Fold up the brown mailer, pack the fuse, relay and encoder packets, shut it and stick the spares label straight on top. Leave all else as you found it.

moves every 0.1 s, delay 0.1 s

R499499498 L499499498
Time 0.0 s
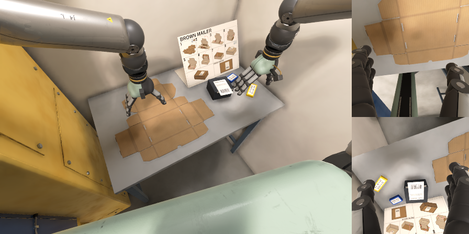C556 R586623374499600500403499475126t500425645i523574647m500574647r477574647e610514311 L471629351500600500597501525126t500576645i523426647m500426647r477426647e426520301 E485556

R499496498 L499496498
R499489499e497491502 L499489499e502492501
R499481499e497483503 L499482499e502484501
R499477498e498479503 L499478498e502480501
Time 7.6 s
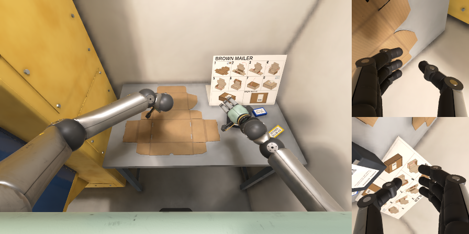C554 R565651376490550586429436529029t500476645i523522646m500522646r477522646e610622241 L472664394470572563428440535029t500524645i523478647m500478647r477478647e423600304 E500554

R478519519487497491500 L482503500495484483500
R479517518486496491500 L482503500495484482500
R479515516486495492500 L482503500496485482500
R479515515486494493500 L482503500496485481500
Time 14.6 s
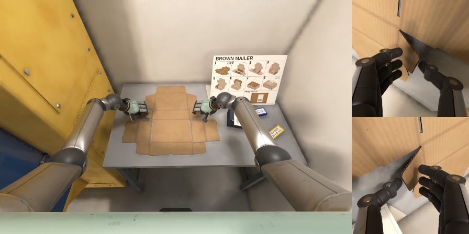C554 R534686396462584538412454515029t500476645i523522646m500522646r477522646e575616292 L453688393537584539413546484029t500524645i523478647m500478647r477478647e423616289 E500554

R481482498 L523482498
R484483498 L529483498
R489486499 L537486499
R493490499 L546489500
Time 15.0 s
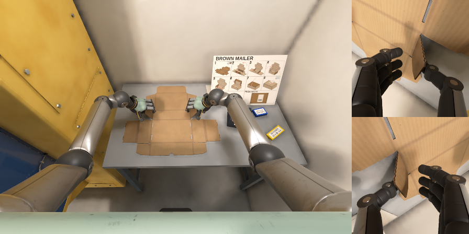C554 R525680396463584538412454515030t500475645i523522646m500522646r477522646e571616292 L464682393537584539413546484029t500525645i523478647m500478647r477478647e428618288 E500554

R498497499500499502500 L549497499500500498500e527501504
R502505499500499505500 L545505499500501496500
R504510499500499507500 L538511498500501494500t500499500
R503513498499498507500t500501500 L527513499500501493500
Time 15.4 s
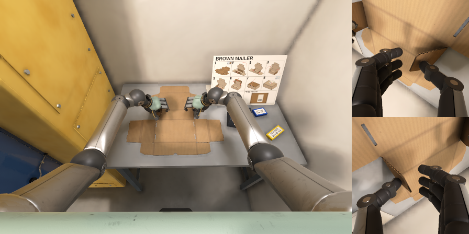C554 R523679396459583538414451514030t500475645i523522646m500522646r477522646e570615292 L484681393540583539414548484030t500525645i523478647m500478647r477478647e438618289 E500554

R500514498499498506500 L516514498499502494500t500498500
R498512498500499504500 L507511499500501495500
R498509498500500503500t500501500 L501508499
R498505498t500501500 L500506498500500499500
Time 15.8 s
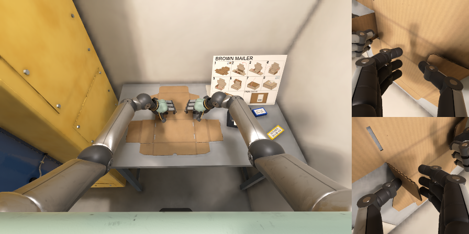C554 R524685396451580536418444513030t500476645i523522646m500522646r477522646e570613295 L492687393547580537418556485028t500523645i523478647m500478647r477478647e441617291 E500554

R498501499 L500502498t500501500
R499500498
R500499498t500501500 L500499499
Lt500501500
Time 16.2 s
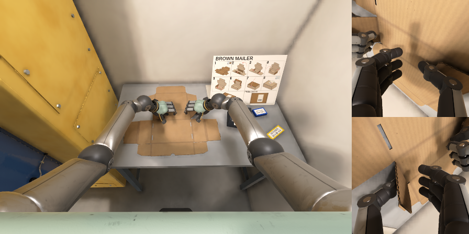C554 R523687396450579536419443513029t500476645i523522646m500522646r477522646e570613296 L493689393548579537419556485028t500523645i523478647m500478647r477478647e442616292 E500554

hold
Lt500501500
hold
hold
